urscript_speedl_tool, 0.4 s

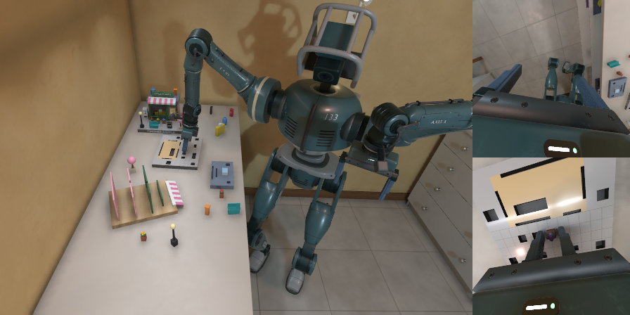R -182 808 1129, -18 98 0, 0 0 100, 29. L 372 514 582, 0 100 0, -88 0 48, 110. Base. Camera 1624, 5 60 80, 100 -7 0

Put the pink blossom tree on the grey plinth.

speedl(in_tool([0.036, -0.019, -0.074, 0.02, -0.02, -0.04]), a=5) # right
rq_move(130) # right
speedl(in_tool([0.000, 0.000, 0.000, 0.00, 0.00, 0.00]), a=5) # left
rq_move(0) # left
set_base([0.000, 0.000, 0.000])
